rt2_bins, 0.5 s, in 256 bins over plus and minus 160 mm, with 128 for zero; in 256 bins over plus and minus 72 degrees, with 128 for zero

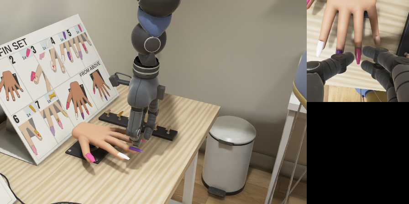R 631 19 73, 5 -5 -100, -39 -92 3, 13, tips 0 -18 177, 15 17 179, -15 17 178. Base. Camera 671 779 599, -8 -87 -49, -100 7 4

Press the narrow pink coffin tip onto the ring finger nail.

0 139 132 140 118 100 130 233 128 128 128 128 128 128 128 128 128 128 128 128
